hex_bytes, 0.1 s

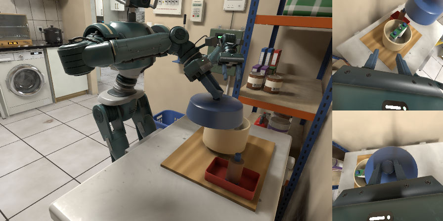R 172 199 597, 64 69 -32, -45 0 -89, 33. L 311 224 894, 1 70 -72, -100 0 -1, 48. Base. Camera 1325, 2 41 91, 100 -6 0

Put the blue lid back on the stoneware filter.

8446D983784080B7B7FFF8008008008008008008F3800800800
